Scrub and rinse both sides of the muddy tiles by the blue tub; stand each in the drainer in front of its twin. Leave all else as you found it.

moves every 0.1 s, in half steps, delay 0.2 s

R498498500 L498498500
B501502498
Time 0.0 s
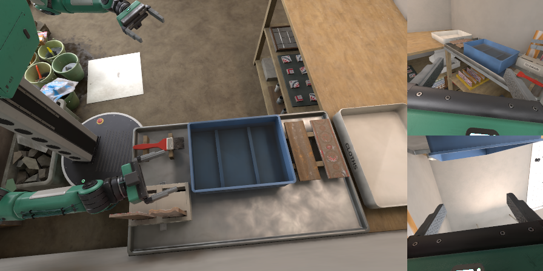C567 R471655289593507535464503593110e329669265 L448642419576507436435507424110e320654485

B503509492
B505518484
B508528476
B511536470
B513543463
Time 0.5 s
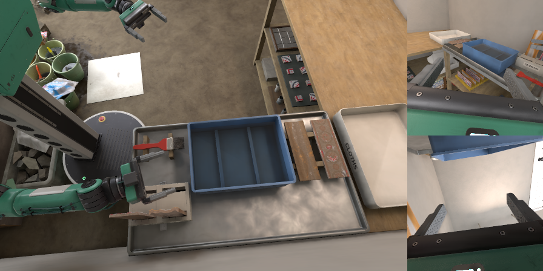C567 R470656288594507533467503594110e328669269 L451642419575508434433508426110e325654489

B516549457
B518554452
B520559447
B521563444
B521564443
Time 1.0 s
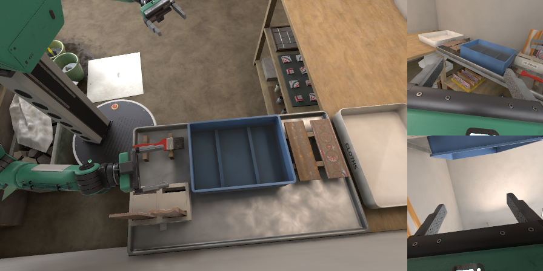C567 R467655293598507517483503598110e323669293 L470642425562508422422507438110e353654512

B521564443
B521564444
B521563445
B520560447
B518555451
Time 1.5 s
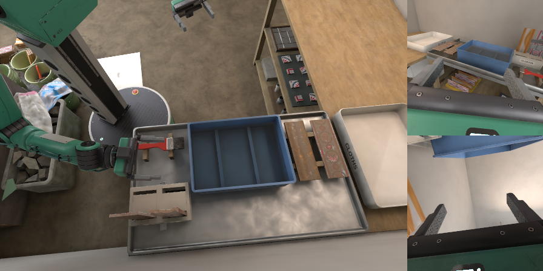C567 R464655298600507498502503600110e323669329 L492642428546507412411507454110e399654537

B516549457
B514543462
B511536468
B508528475
B506519483
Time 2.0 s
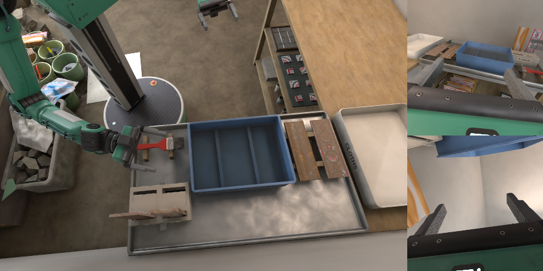C567 R462655303597507479521503598110e329669359 L515642425528507404404507472110e441654549

B503510491
B502505495
B503507490
B507514480
B512523468
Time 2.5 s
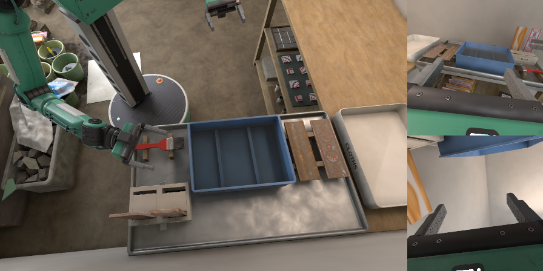C567 R461655304596507474526503597110e332669368 L520642423524508403403507477110e455654552

B516531458
B520537449
B523542440
B526546433
B528549429
